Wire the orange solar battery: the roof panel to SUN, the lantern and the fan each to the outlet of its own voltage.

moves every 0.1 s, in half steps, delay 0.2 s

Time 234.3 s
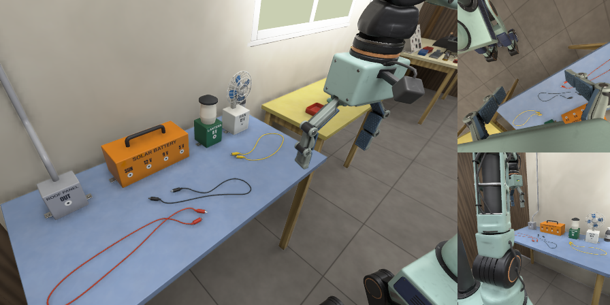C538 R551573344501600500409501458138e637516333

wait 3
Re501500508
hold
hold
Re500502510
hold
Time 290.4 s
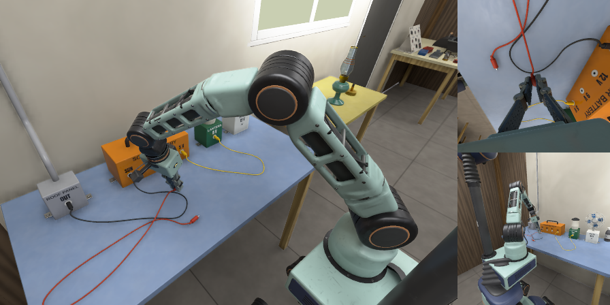C538 R462652398514594530409499542011e522540345

R483494514500462500500
R480494513500464500500
R478494515501464502500
R480496516501464502500
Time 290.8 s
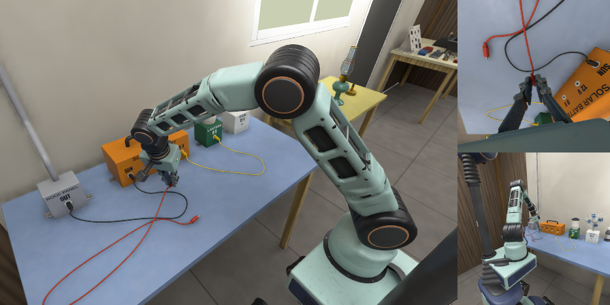C538 R458650401505594533401500516011e524538347

R481500518500466500500
R478504520500466500500
R475506520500466500500
R473508521500468500500
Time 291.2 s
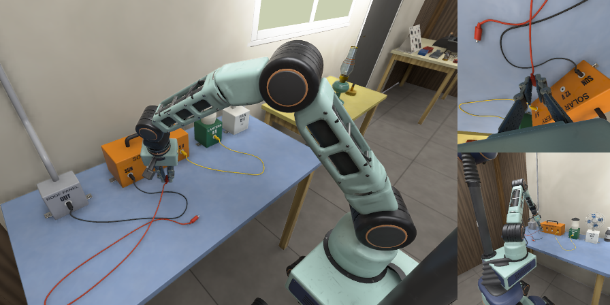C538 R454650405496594533401500488011e526538351

R473510524501470502500
R474512526501468502500
R475512523500468500500
R473512524500470500500
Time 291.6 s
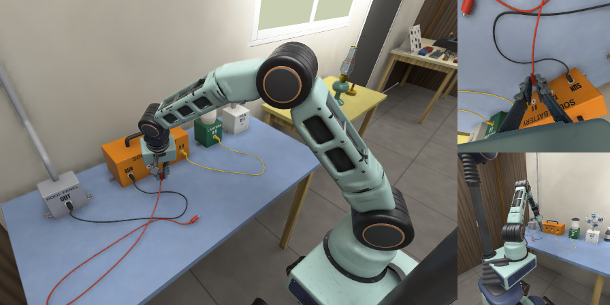C538 R448652410488594531407500465011e525540357

R475512523500472500500
R476512522501472502500
R478510520500474503500
R483506514500480500500
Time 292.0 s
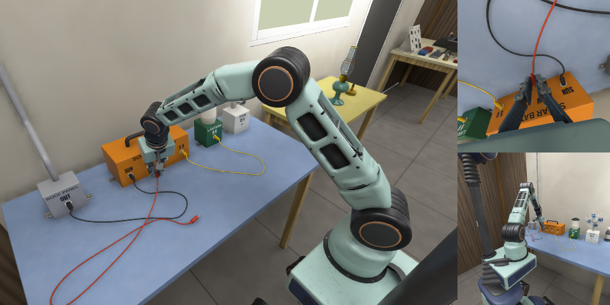C538 R442655415482595527417500444011e525543365

R490504510500488500500
hold
hold
hold
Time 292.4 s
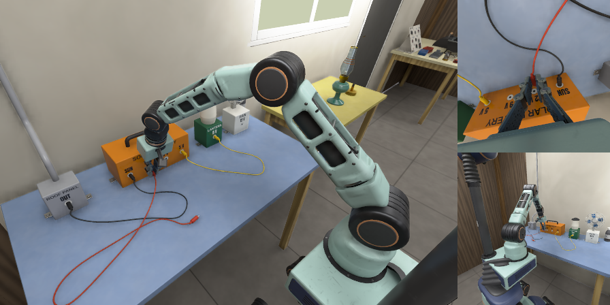C538 R439656418478594524427500432011e525546370

R499502508
R498504520499498498500
R493504523
R489502524
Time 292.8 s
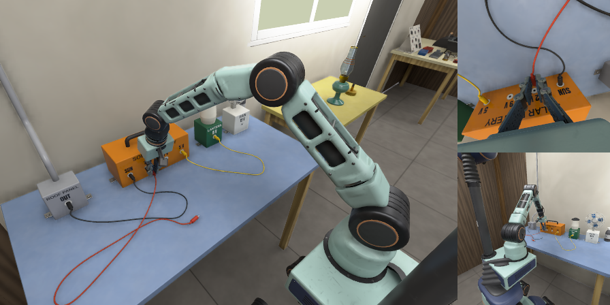C538 R438657419477594524427500432011e525546370

R486500521
R485500520503500500500
R482498519504500502500
R474494526505500506500
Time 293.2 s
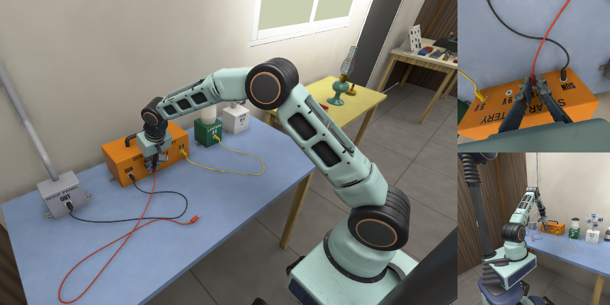C538 R436657424478595523427500431011e523550374

R470492529
R468492533506498508500
R471492528
hold
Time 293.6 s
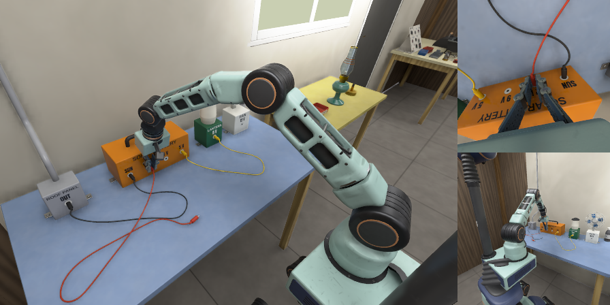C538 R435657425480595522427501431011e521554375

hold
R476492524
R479494519508500509500
R487496513506500508500e508494504
R494498505504500505500e510492502
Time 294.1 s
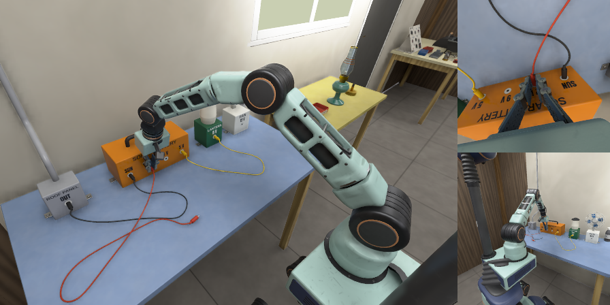C538 R435658425480595522428501431011e521554376

R500498500e507490499
R502498496e505490496
Re503494497
R502498496498500501520
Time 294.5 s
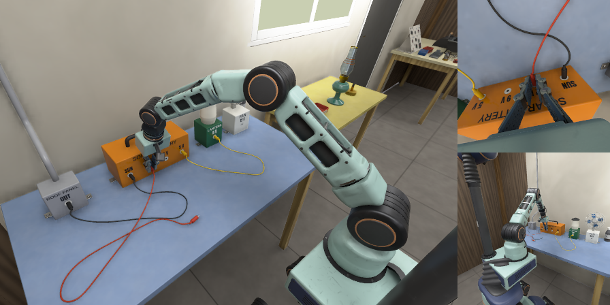C538 R435658425478595524427501431011e522552376

hold
hold
hold
hold
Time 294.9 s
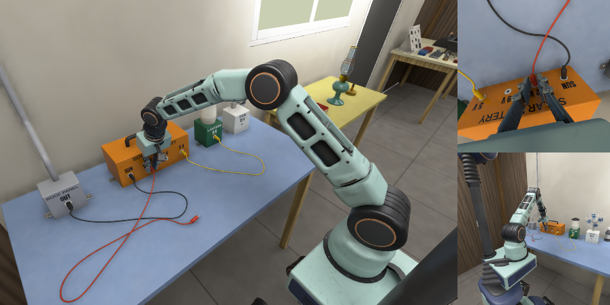C538 R435657425477595523428500431024e523552376

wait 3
R503492497
R507480492
R515466483500506500500
R524460473499514498500
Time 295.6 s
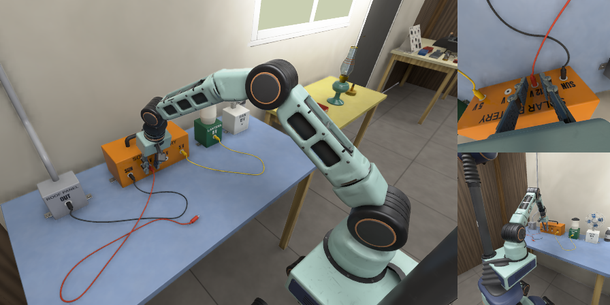C538 R436657425477595523428500431032e524551375

R530470463500524497500
R533484461502532499500
R533494458500536500500
R536494461500536500500
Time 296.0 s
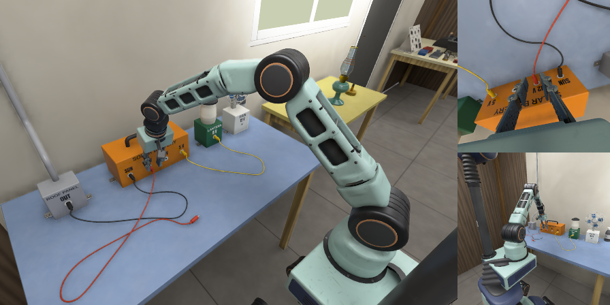C538 R440649419480595526421500439032e527544369

R534498460500536500500
R535500457500536500500
R536504458499538498500
R536508458499538498500
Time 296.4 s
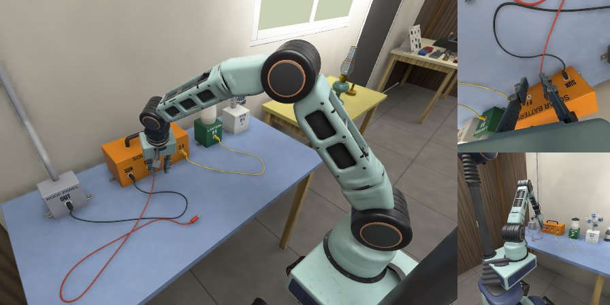C538 R448648410487594531407500462032e528538359

R533510461500536497500
R534512460500536497500
R534514460500536500500
R534514460500536500500
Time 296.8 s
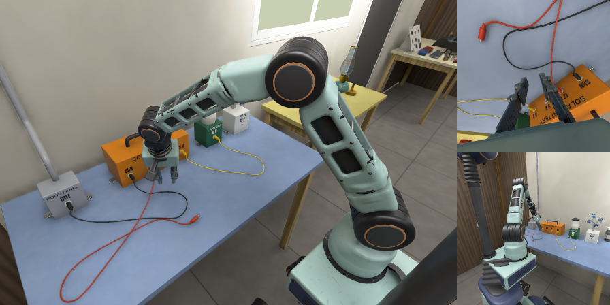C538 R456649401497594533401500490032e528536350

R535514457499538498500
R533514458499536498500
R534514460499536498500
R536514458500536500500
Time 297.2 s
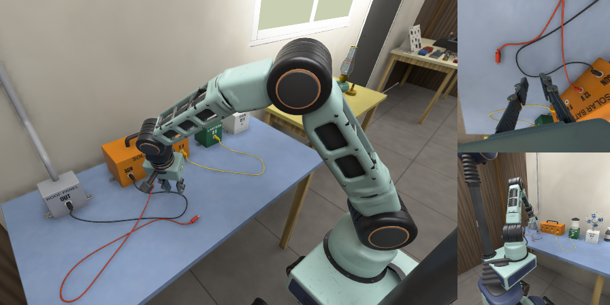C538 R463652392506594533402500517032e527535344

R536514458502536499500
R533512461500536497500
R529512466499532498500
R524510473500526500500
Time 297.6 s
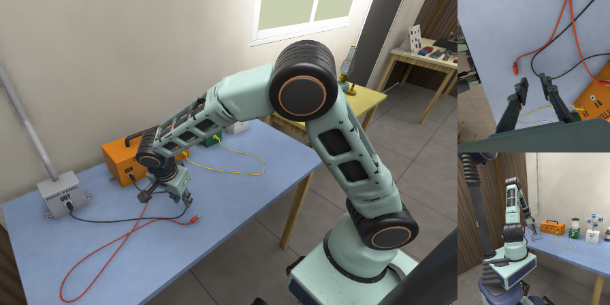C538 R471655383515594531410500543032e527535339

R518506478500518500500
R510504487499510498500
hold
R502500499
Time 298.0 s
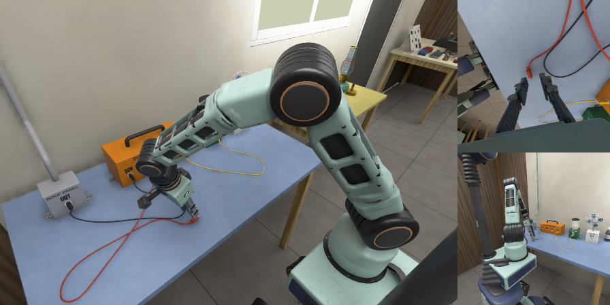C538 R476657377521594528420500561032e527535336

hold
hold
R503508500500502500500
R506520501
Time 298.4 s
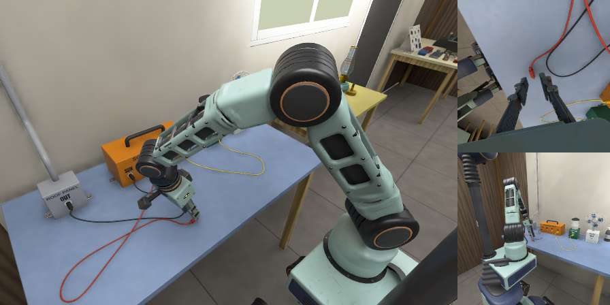C538 R477657376522594527422501562032e527535336

R507532502500502503500
R507540502
R506536501
R500524500
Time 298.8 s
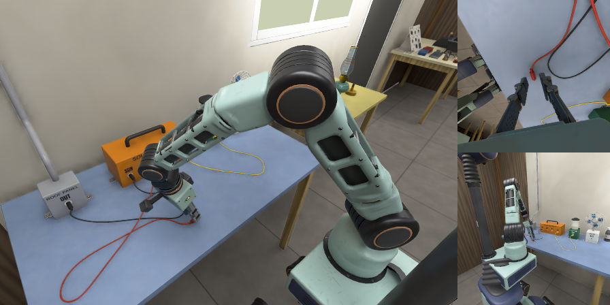C538 R478661376521594526422500563032e525536336

R500510500
R500504500
R500502500500500500468
hold
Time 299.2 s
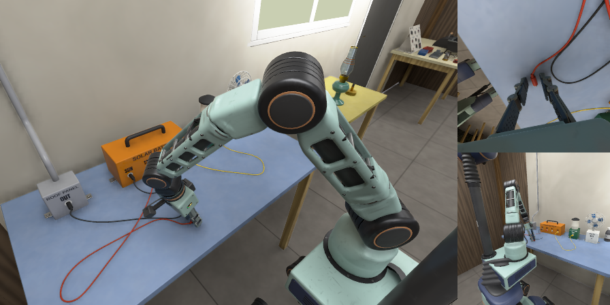C538 R479667377521594526423500563032e523538336

hold
hold
hold
hold
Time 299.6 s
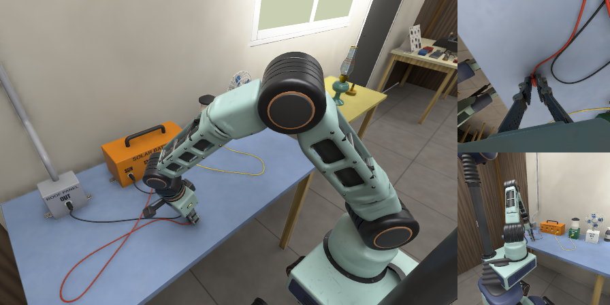C538 R479667377521594526423500563012e523539336

hold
hold
R499490498
R499476498500498500500
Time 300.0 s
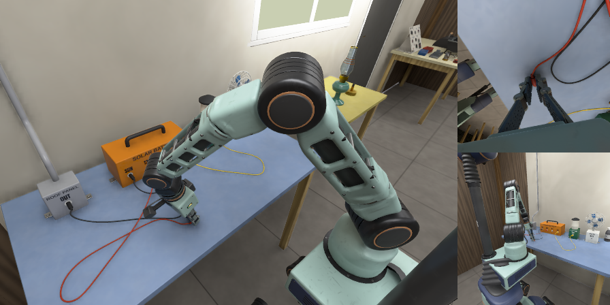C538 R479667377521594526423500563012e523539336

R504460512500494500500
R515452532499488498500
R533464561499480498500
R546484583499474498500
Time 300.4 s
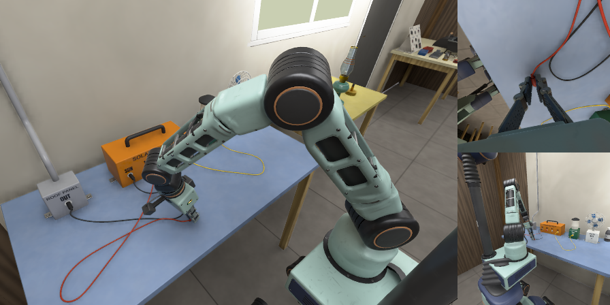C538 R479662377520594527421500561011e526536336

R554492595500470497500
R555492597500468497500
R554492595502470499500
R552492597502470499500
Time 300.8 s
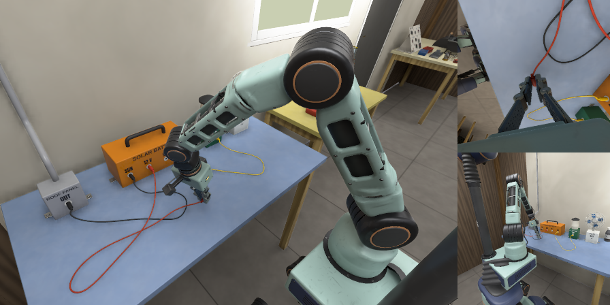C538 R488657394517594529411502546011e533530343

R551492595500470497500
R552492594500470497500
R554492595500470497500
R554490595502468499500
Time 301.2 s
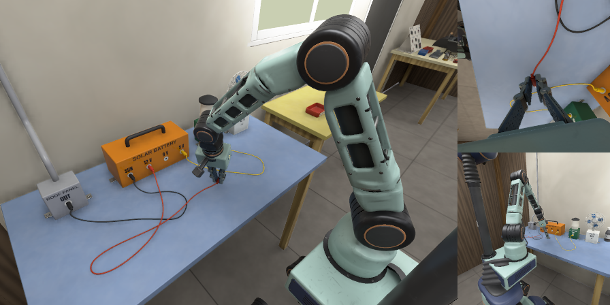C538 R499655414511594532403503524011e541527352

R552492594502468499500
R554492593502470496500
R552492594502470496500
R551490595502470499500
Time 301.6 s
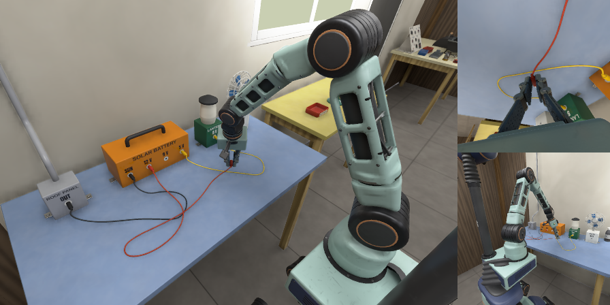C538 R511653435504594533400504501011e548526362

R554492595502470499500
R552492594503470497500
R551492592502470496500
R551492595502468496500
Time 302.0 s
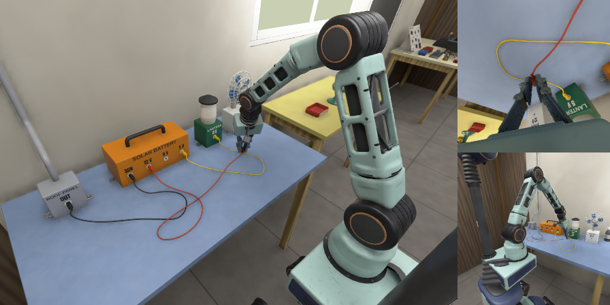C538 R522652456498594533403506478011e557528374

R541498596502468499500
R530504594502468499500
R511512591503470497500
R496518588504474499500
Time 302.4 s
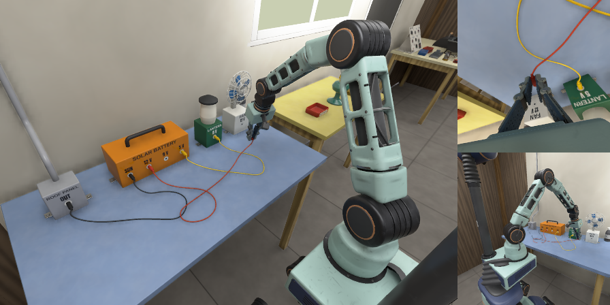C538 R533651477493594533410508456011e567533388

R487522580504476499500
R484522569502478499500
R486518550502484499500
R490512529503490500500e509528524
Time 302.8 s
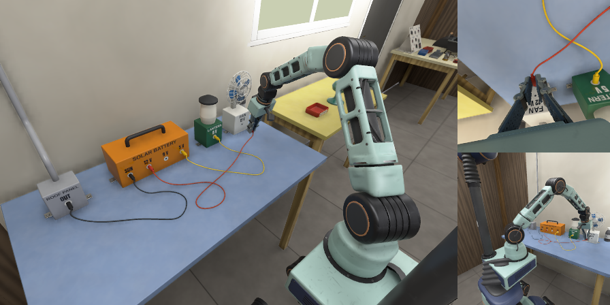C538 R533654496487594531421509439011e572545402

R494502512
hold
hold
R500500500
